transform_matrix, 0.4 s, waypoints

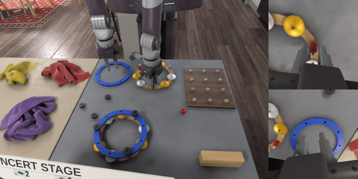R 313 -186 106, -1 0 -100, 43 -90 0, 28. L 348 2 36, 0 -1 -100, 87 -49 0, 28. Base. Camera 923 57 592, -68 -17 -71, -14 98 -10
right matrix: 0.904 0.428 -0.006 0.313 0.428 -0.904 0.002 -0.186 -0.005 -0.004 -1.000 0.106; gripper: 0.028
left matrix: 0.488 0.873 0.000 0.348 0.873 -0.488 -0.006 0.002 -0.005 0.003 -1.000 0.036; gripper: 0.028
base: 0.000 0.000 0.000

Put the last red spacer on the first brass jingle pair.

right matrix: 0.904 0.428 -0.005 0.313 0.428 -0.904 0.002 -0.186 -0.004 -0.004 -1.000 0.106
left matrix: 0.569 0.822 0.000 0.360 0.822 -0.569 0.003 0.014 0.003 -0.002 -1.000 0.068; gripper: 0.032
